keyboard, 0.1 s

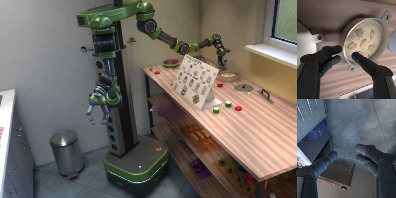R -332 747 1253, -2 87 -50, 80 31 51, 36, tips 0 -27 145, 12 26 147, -12 26 147. L 552 891 2249, 9 95 -30, 27 -31 -91, 19, tips 0 19 146, 12 -17 146, -12 -18 147. Base. Camera 1762, -4 45 89, 100 9 0

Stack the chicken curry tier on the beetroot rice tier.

L> f10 s1 x1
